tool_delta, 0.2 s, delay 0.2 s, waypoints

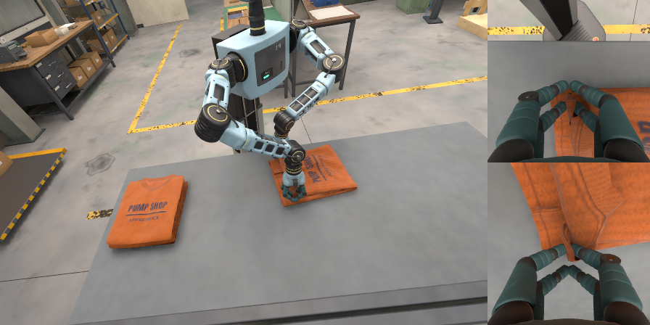R 101 787 549, 0 98 -17, 100 0 1, 0, tips 18 -9 128, 19 7 129, -19 5 128, -19 -6 128. L 58 785 811, -15 97 16, 99 14 9, 1, tips 19 9 131, 19 -8 131, -19 -10 131, -19 12 131. Base. Camera 1635, -10 71 70, 99 13 0

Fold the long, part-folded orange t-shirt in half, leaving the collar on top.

R499494500500500500521t500490503i500512502m500512503r500487503 L500494501499500500519t500509500i500490500m500491500r500508500 B500500500
